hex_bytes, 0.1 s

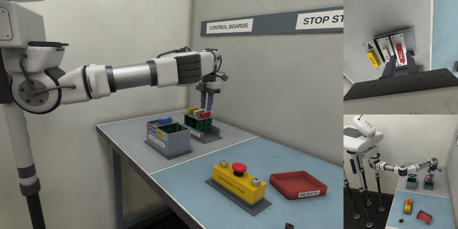R 165 255 946, -1 100 0, 58 1 -82, 29. Base. Camera 399, 1 30 95, 100 -3 0

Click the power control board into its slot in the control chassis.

7FE7F6840800800800BCB800800800
